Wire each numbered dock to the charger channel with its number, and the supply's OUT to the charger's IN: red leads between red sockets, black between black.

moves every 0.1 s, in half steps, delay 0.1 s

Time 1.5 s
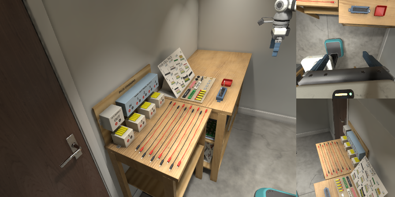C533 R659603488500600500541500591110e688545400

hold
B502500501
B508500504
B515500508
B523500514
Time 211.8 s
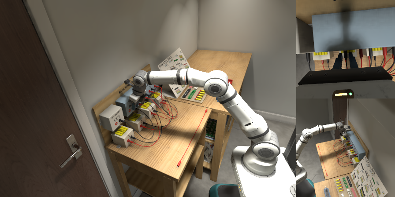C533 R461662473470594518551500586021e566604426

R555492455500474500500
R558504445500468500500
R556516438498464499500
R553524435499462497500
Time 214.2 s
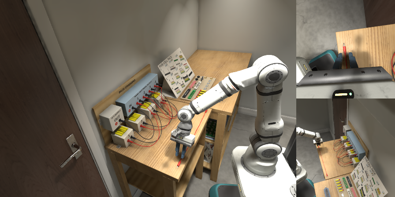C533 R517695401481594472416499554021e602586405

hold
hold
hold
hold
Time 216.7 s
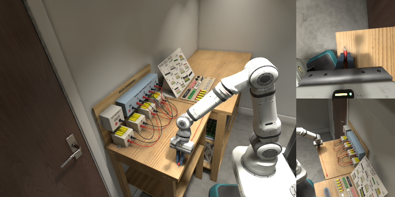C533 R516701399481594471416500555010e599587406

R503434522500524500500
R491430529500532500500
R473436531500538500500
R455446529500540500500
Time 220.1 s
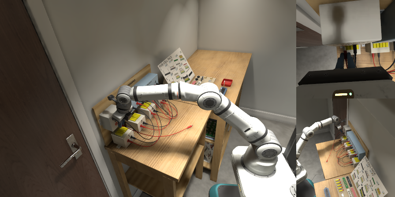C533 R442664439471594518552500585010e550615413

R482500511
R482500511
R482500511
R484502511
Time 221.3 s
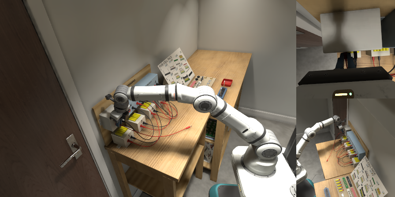C533 R439664440470594518552500585010e548617414

hold
R502500501501500498511
hold
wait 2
R501498498
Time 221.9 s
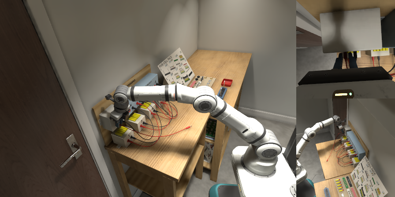C533 R439664440471594518552500585021e547618414

R503492497
R508486496500502500500
R518480491500508500500
R532480485500514500500
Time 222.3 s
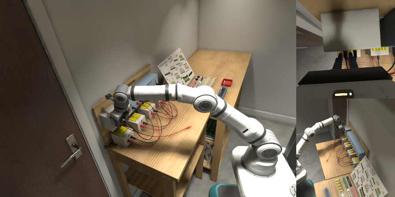C533 R440662440471594518553500585021e549616414

R548484482500522500500
R559490486500530500500
R562502497500536500500
R563512508500538500500
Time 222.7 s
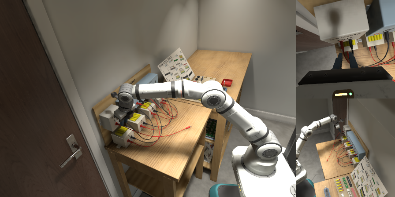C533 R450660437475594523567500574021e558607410

R565518515500538500500
R563520519500538500500
R563520521500540500500
R562522522500540500500
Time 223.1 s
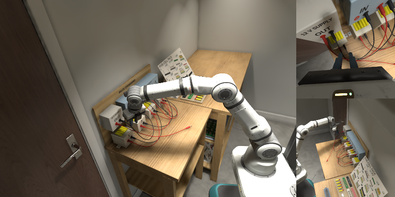C533 R464664440482594529585500552021e567600410

R564520523500540500500
R565520521501540498500
R563520521501540498500
R563520521500538500500
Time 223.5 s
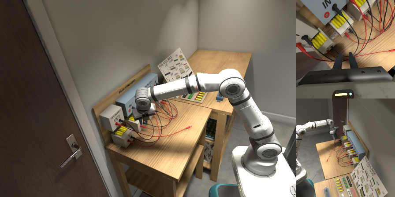C533 R477668444491594533597500525021e573597410

R563520521500538500500
R563520521500540500500
R563522519498540499500
R565520519498540499500
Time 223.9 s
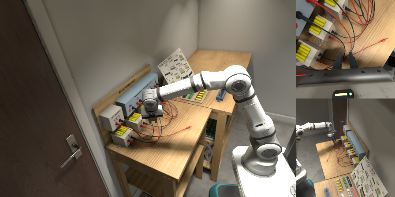C533 R490673448500594535600501497021e579594411

R563520519500540500500
R561520518501540498500
R563522519501538498500
R563520519500538500500
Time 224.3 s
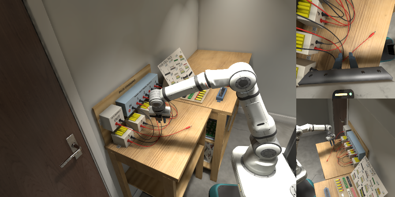C533 R502676452509594533596500472021e582593412

R563520519500540500500
R563520519500540500500
R561520518500540500500
R561520518500538500500
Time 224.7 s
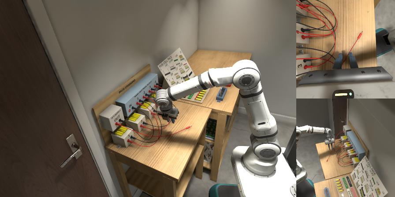C533 R516682456519594528582501443021e588591413

R562522516501538498500
R560524517500540500500
R556528514500540500500
R548536514500538500500
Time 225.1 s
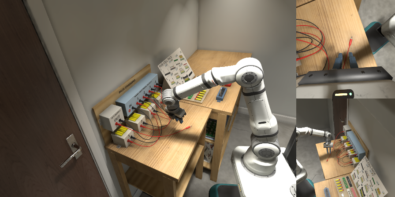C533 R529686460526594522563501422021e591590415

R537542510500534500500
R527542509500528500500
R517532506500518500500
R510522503500510500500
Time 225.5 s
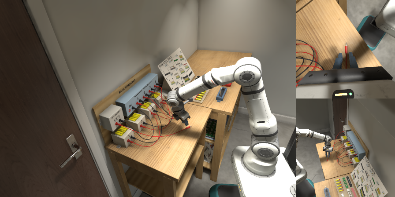C533 R536694462530594516545501411021e590590417

R504510501500506500500
hold
hold
hold
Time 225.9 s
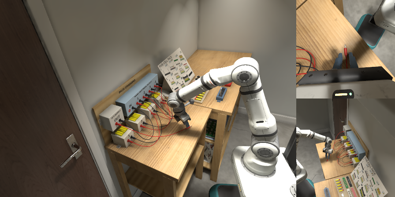C533 R537697462531594514540501408021e589591419

hold
R502508501
R506518502
R511528504
R511530504
R510524503
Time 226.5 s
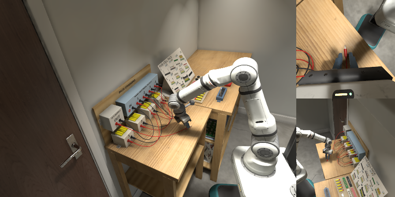C533 R539701462531594514540501408021e587592420

R506516502
R504508501
hold
R500500500500502500479
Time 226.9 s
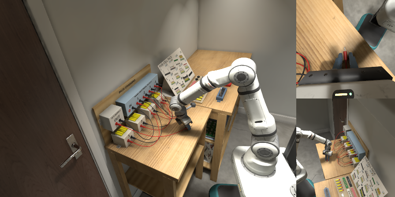C533 R540704463531594514540501408021e587592420

hold
R500500500500500500500
hold
hold
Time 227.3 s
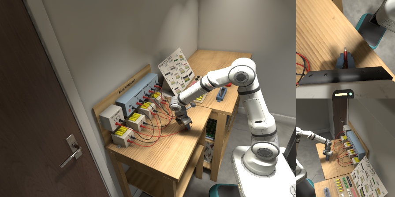C533 R540704463531594514540500408010e587592420

hold
R498494499
R494488498500498500500
R490474497500492500500
R487462496500486500500
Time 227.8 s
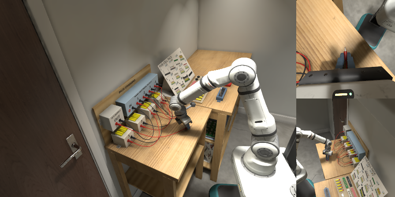C533 R539702463531594514541500409010e588592419

R483450494500476500500
R478444495500470500500
R474446496500466500500
R470450496501464498500
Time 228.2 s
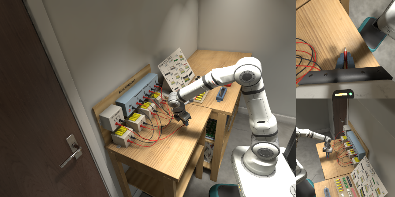C533 R535692461528594519556500417010e592589416

R465460497501462498500
R459468497500462500500
R454474500500462500500
R451476501500462500500
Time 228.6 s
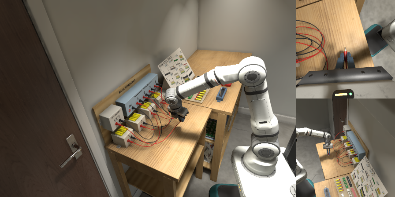C533 R529684461523594526574500433010e593589414

R451478501500462500500
R452478499499462502500
R452478499500462500500
R450480498500462500500
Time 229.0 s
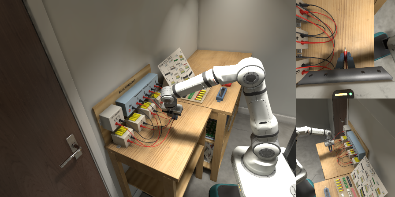C533 R517679461514594531591500459010e590590413

R449478500500462500500
R451478501500462500500
R452478499500462500500
R450478498499462502500
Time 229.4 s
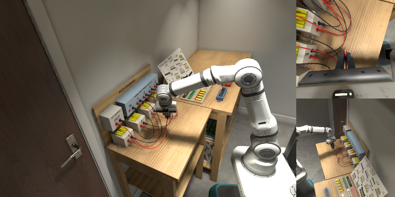C533 R507674461505594534599500486010e587591413

R450478498499462502500
R450478498500462500500
R451478496500462500500
R451478496500462500500
